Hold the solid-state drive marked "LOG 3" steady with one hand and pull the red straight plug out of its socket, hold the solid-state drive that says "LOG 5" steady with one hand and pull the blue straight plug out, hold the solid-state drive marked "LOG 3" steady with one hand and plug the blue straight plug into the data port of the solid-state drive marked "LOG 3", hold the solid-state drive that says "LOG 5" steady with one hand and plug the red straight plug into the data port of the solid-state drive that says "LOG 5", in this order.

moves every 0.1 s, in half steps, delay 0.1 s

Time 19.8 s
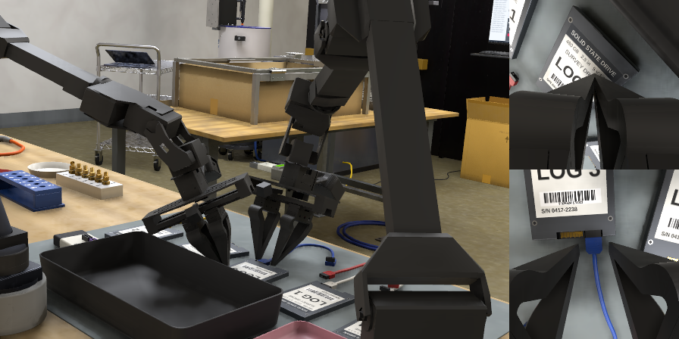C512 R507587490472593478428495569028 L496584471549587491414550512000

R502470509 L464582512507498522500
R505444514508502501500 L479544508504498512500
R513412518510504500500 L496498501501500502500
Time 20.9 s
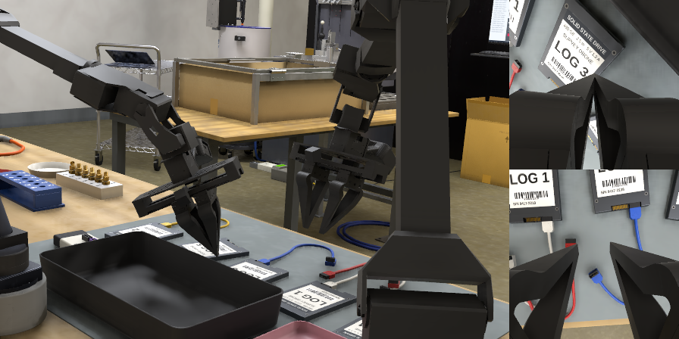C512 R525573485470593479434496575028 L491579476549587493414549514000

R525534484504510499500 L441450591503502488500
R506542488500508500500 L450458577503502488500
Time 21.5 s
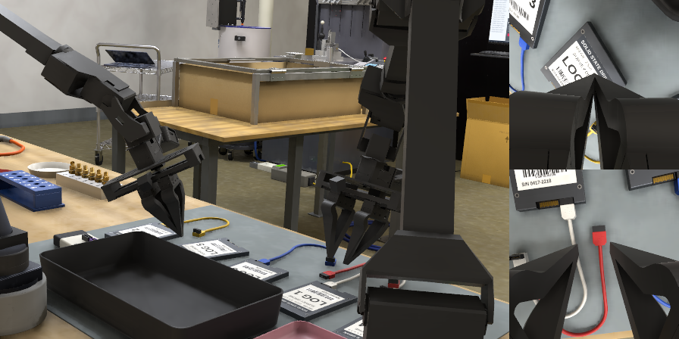C512 R531582481469593480439496579028 L478579493550586497415550518000

hold
L508456501
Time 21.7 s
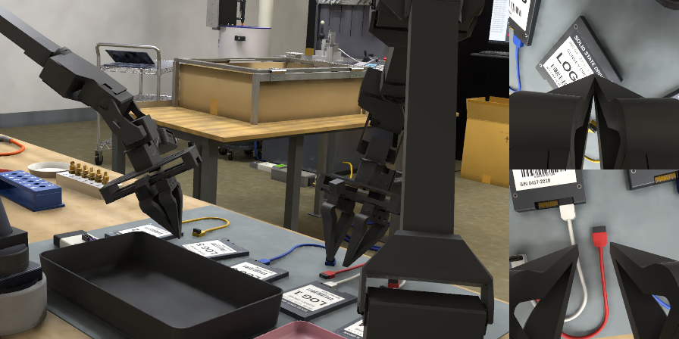C512 R531583481469593480439497579028 L478580494550586497416550519000

R498500501
R496502505502498499500
R493508508504496499500
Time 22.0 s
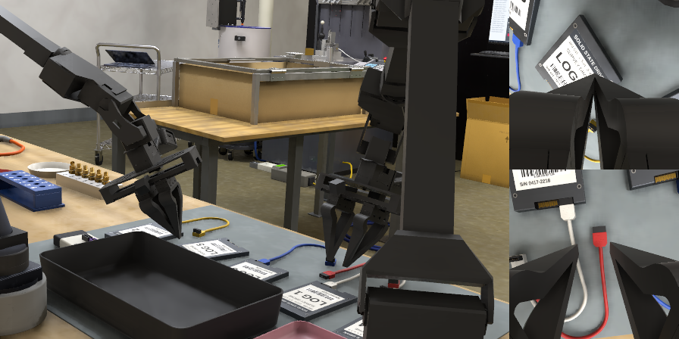C512 R531583481469593480439496579028 L478580494551586497416550519000

R488516504503494498500
R484524499502494499500
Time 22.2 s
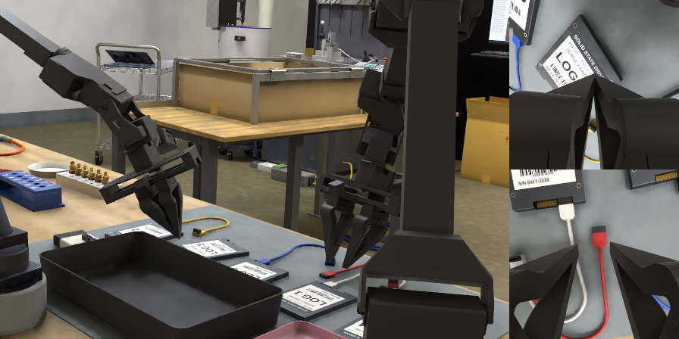C512 R531583481469593480439497579028 L478580494551586497416550519000

R485524496
R488520497500496500500
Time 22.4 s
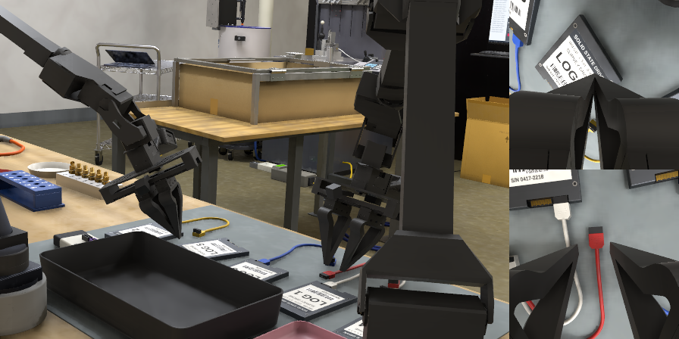C512 R530585481470593480437496578028 L478580494551586497416550519000

hold
hold
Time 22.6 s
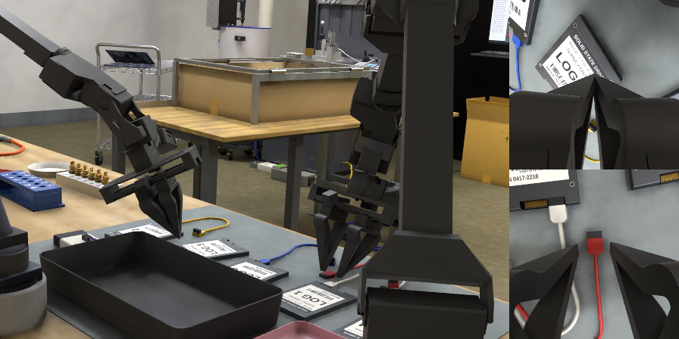C512 R529587481470593480437497577028 L478580494551586497416550519000

R496492505503500500492
R498480507506502501473
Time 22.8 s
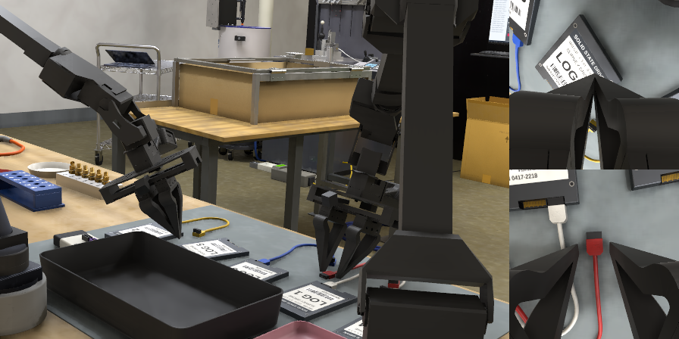C512 R529587481470593480436497577027 L477580494551586497416550519000

R499478508
hold
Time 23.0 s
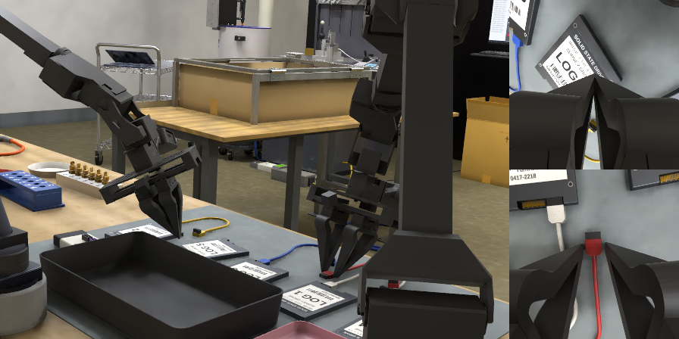C512 R529587481470593480437496577015 L477580494551586497416550519000

hold
R499472508 L507460500
R497444510509500498500 L506474501500500493500
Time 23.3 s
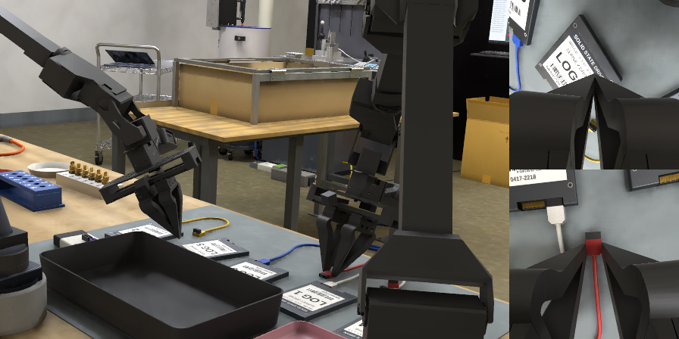C512 R529587481470593480437496577013 L477580494551586497416550519000

R494408509512500499500 L506488501500500497500
R487368510514502499500 L506492501
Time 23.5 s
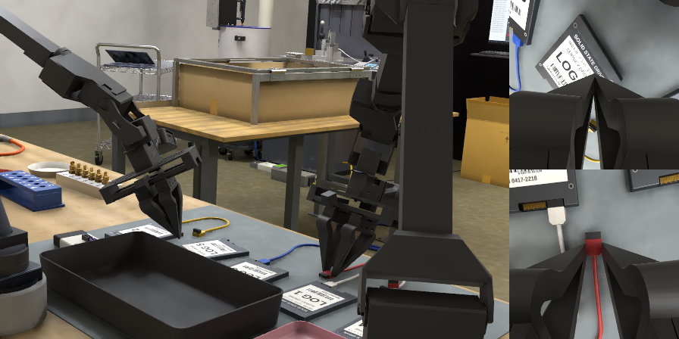C512 R529587481470593479437497578013 L478580494551586497416550519000

R480336507514504499500 L506492501
R478326501513506500500 L507492500499498498500
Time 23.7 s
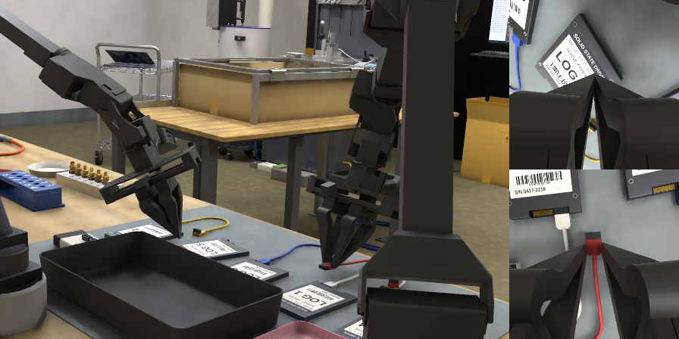C512 R528581480470593479437497578013 L478580494551586497416550519000

R477326499513508500500
R470334510513508500500 L506490495
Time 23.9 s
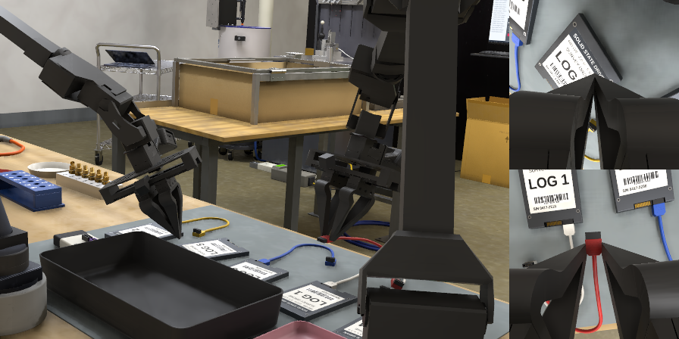C512 R527571480470593480439497579013 L477580494551586497416550519000

R457352527510508500500 L507488492500500497500
R440398557506508501500 L508486491
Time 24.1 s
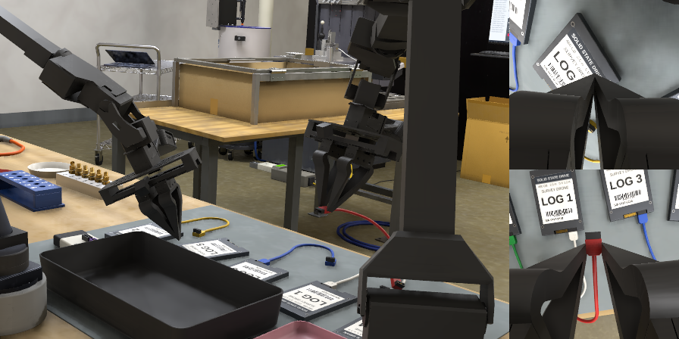C512 R525561480469593482441496581013 L477581494550586497415550519000

R425446583501508502500
R416484605497506502500 L510488493
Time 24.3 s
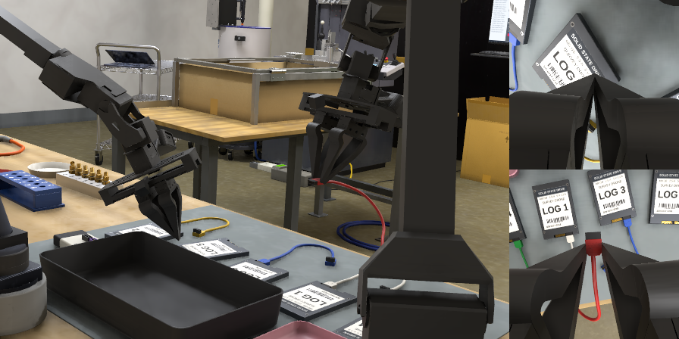C512 R522552483469594484443495582013 L477581494550587498415550519000

R413500614497506502500 L510488493
R413498614500506503500 L511488494
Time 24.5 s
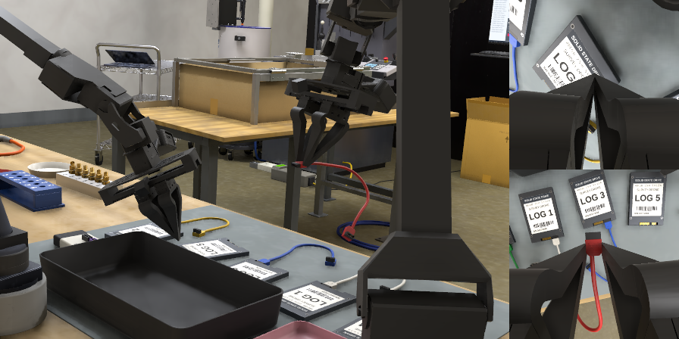C512 R516550490468593483445496584013 L477581494550587498415550519000

R415500608501506502500
R425520583501506502500 L511486494
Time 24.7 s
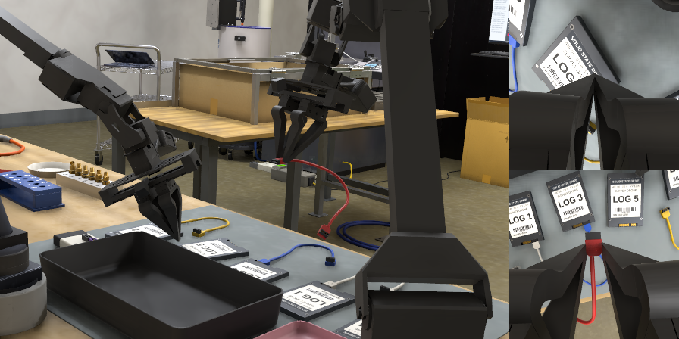C512 R510551499467593483447497585013 L477581493550587498415549519000

R437546559503506500500
R460576547 L511488494
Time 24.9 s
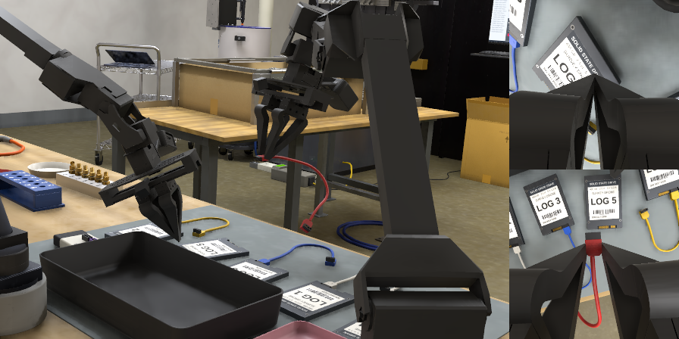C512 R504552507467593483449497586013 L477581493550587498415550519000

R479596545
R498614531
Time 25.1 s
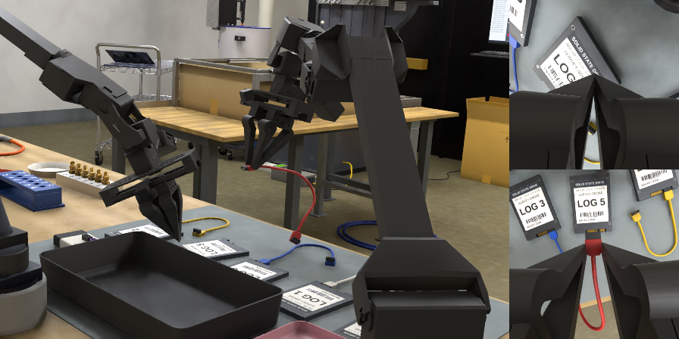C512 R500558510467593483450498587013 L478581493550587498415550519000

R508622514503500500500
R514608499
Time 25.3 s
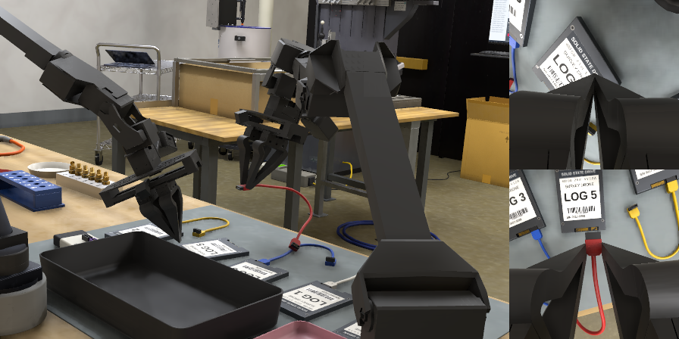C512 R499567513467593484450497587013 L478581493550587498415549519000

R515586494
R505536496512500499500
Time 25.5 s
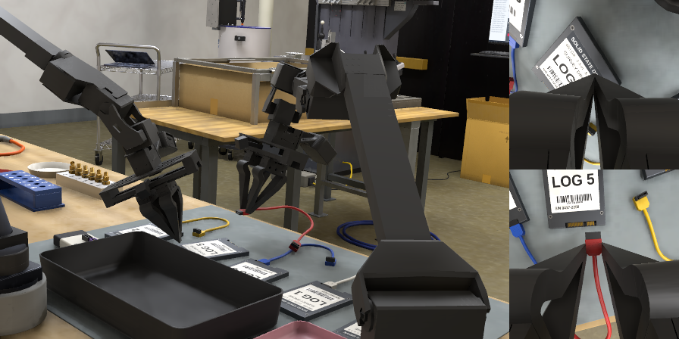C512 R499577513467593484450497586013 L478581493550587498415549519000

R494492502519500498500
R489464506522500499500
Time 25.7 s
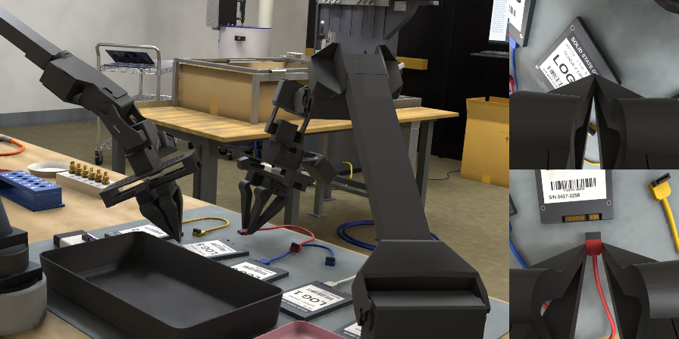C512 R500584512467593483450498587013 L478581493550587498415549519000

R499472508506500501500 L506476498498500494500
hold
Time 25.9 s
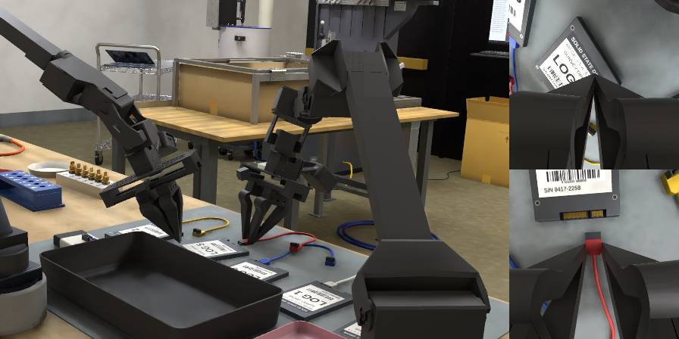C512 R500586512468593484450497586013 L478581493550587498415549519000

hold
hold
